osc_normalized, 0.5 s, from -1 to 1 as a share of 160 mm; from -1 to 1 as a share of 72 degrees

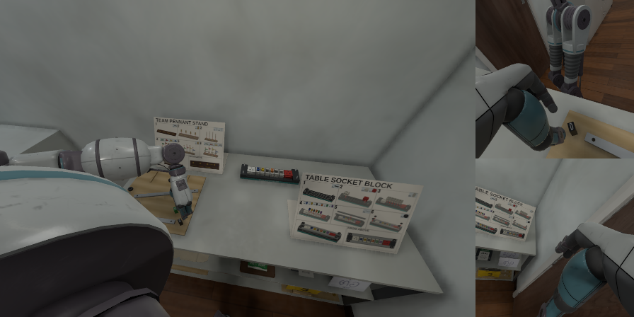R 151 -498 588, 0 0 -100, 100 0 0, 119, tips 21 -14 152, 30 130 154, 6 130 154. L 258 429 97, -21 6 -98, 30 95 0, 17, tips 21 -32 153, 23 -84 155, 8 -54 93. Base. Head 34 44. Camera 123 46 731, 59 40 -70, 56 -83 0

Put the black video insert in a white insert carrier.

[0.000, 0.000, 0.000, 0.000, 0.000, 0.000, -1.00, 0.000, 0.000, 0.000, 0.000, 0.000, 0.000, 0.000, 0.000, 0.000, -0.102, 0.036, -0.150, 0.002, 0.003, -0.063, 0.72, 0.000, 0.000, 0.000, 0.000, 0.000, 0.000, 0.000, 0.000, 0.000, 0.000, 0.000, 0.000, 0.000, 0.000]
